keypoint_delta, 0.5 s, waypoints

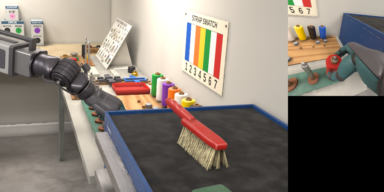R -80 469 1302, 15 87 48, 94 1 -33, 56, tips 15 10 122, 24 81 123, 6 81 123, -8 28 65, -17 31 57. Base. Camera 589, 1 28 96, 100 -4 0

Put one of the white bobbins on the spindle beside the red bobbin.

R506444509489501503512501495t500496499i500508499m500509499r499503512l500501510
